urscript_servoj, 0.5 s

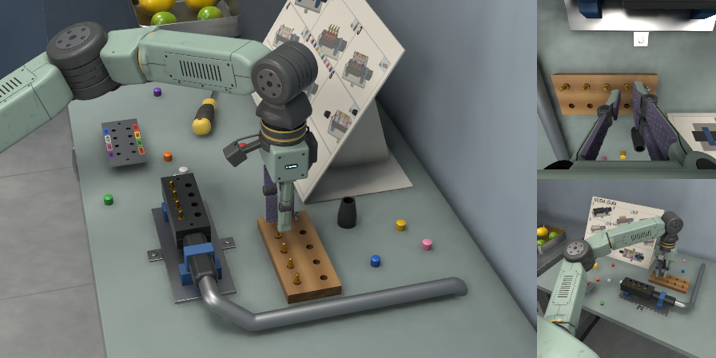R joints -32 106 81 78 76 102 130, 792 -91 60, 0 1 -100, -2 100 1, 18. Torso joints 583. Camera 521 -1103 905, 19 78 -60, 97 -24 0
servoj([-0.5517, 1.8457, 1.4146, 1.3665, 1.3302, 1.7792, 2.2644])
rq_move(217)
set_torso([0.583])

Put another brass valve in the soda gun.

servoj([-0.5606, 1.8285, 1.4250, 1.3866, 1.3433, 1.7595, 2.2590])
